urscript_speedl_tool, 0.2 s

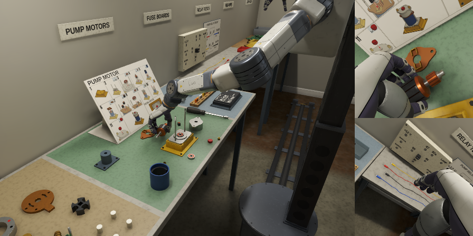R 592 113 1600, 0 100 0, -86 0 51, 96, tips 15 -12 123, 21 106 124, 4 106 125, -13 107 122, -28 104 102. L -63 557 918, 13 99 -5, 93 -14 -34, 38, tips 17 -21 124, 21 -75 125, 4 -75 125, -12 -69 121, -28 -70 110. Camera 608, 0 48 88, 100 0 0

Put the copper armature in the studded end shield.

speedl(in_tool([0.000, 0.000, 0.000, 0.00, 0.00, 0.00]), a=5) # right
rq_move(0) # right
set_thumb([0.000, 0.000, 0.000]) # right
set_index([0.000, 0.000, 0.000]) # right
set_middle([0.000, 0.000, 0.000]) # right
set_ring([0.000, 0.000, 0.000]) # right
set_little([0.000, 0.000, 0.000]) # right
speedl(in_tool([0.000, 0.000, 0.000, 0.00, 0.00, 0.00]), a=5) # left
rq_move(192) # left
set_thumb([0.000, 0.000, 0.000]) # left
set_index([0.000, 0.000, 0.000]) # left
set_middle([0.000, 0.000, 0.000]) # left
set_ring([0.000, 0.000, 0.000]) # left
set_little([0.000, 0.000, 0.000]) # left
